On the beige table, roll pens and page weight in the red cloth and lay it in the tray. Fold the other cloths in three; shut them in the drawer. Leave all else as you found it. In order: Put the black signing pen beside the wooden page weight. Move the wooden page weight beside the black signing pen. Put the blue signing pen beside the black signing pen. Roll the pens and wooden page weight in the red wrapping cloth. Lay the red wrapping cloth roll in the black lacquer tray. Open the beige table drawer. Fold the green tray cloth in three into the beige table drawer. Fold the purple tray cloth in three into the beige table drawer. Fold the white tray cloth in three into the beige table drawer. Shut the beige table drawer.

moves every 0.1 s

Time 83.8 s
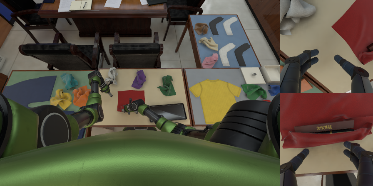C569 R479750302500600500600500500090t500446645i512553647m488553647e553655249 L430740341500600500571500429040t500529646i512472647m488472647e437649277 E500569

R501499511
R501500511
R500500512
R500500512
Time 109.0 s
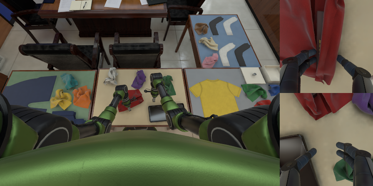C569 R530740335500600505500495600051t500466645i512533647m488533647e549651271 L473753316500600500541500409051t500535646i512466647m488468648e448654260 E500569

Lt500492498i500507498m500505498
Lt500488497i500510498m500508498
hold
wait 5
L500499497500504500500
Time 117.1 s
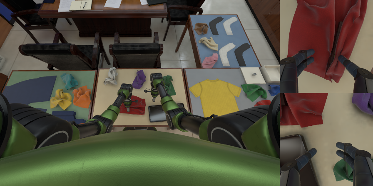C569 R529740335500600505500495600051t500466645i512533647m488533647e549651271 L475750316500600500500500400061t500540645i512461647m488461647e450653261 E500569

L500500508
L500500507
L500500507
hold
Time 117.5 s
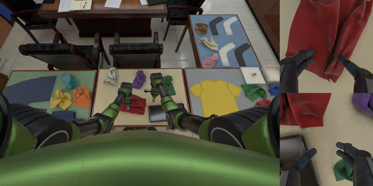C569 R529740335500600505500495600051t500466645i512533647m488533647e549651271 L475750318500600500500500400061t500540645i512461647m488461647e451653264 E500569

Lt500500501
L500499500t500500501
Lt500499500
Lt500500499
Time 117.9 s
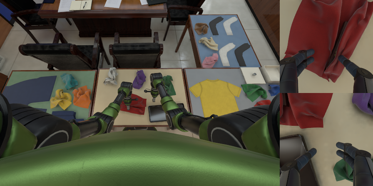C569 R529740335500600505500495600051t500466645i512533647m488533647e549651271 L475750319500600500500500400062t500540646i512461647m488461647e451653265 E500569

hold
hold
L500496499
L499491499
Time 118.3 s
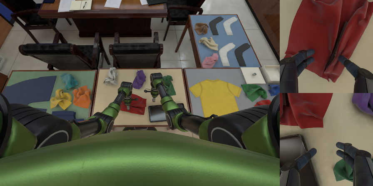C569 R529740335500600505500495600051t500466645i512533647m488533647e549651271 L475749319500600500500500400062t500540645i512461647m488461647e451653265 E500569

L496488501
L494488505t500496500i500504500m500504500
L490490511500503500500t500495500i500505500m500505500
R498500498 L487492518500506500500t500495500i500505500m500505500
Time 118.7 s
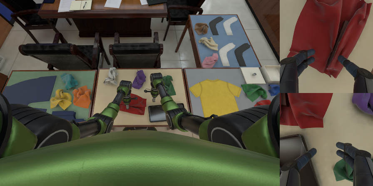C569 R529740335500600505500495600051t500466645i512533647m488533647e549651271 L474746321500600500499500400057t500537645i512464647m488463647e450653264 E500569

R490501494499503500500 L483493524500508500500t500498500i500502500m500502500
R481503489498506500500 L480494527500509500500t500495499i500504499m500504499
R474504485497509500500 L479495530500509500500t500498500i500502500m500501500
R471504482497510500500 L478496530500509501500t500495500i500504500m500504500
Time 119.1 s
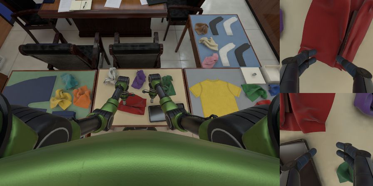C569 R525741332500600504505496600051t500466645i512533647m488533647e548651271 L468744329501600500490500401048t500533645i512468646m488467646e451651271 E500569

R470504481497510500500 L478495530500509501500t500501501i500499501m500500501
R471504482497510501500 L479495529500509501500i500499500
R479503487498507501500 L485496520m500499500
hold
